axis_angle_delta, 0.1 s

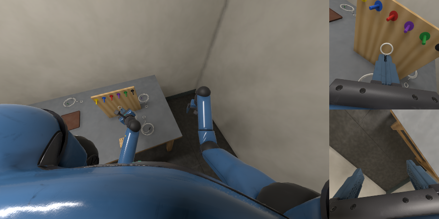R 555 -120 182, 0 0 -100, 0 100 0, 94. L 434 387 230, 59 69 -41, 80 -56 20, 3. Base. Camera 97 14 894, 52 11 -85, 20 -98 0

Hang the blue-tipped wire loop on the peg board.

right position: 0.0 0.0 0.0
left position: 1.9 -2.0 0.2; rotation: 0.74 -0.30 -0.61 9.1; gripper: 0.0
base: 0.0 0.0 0.0
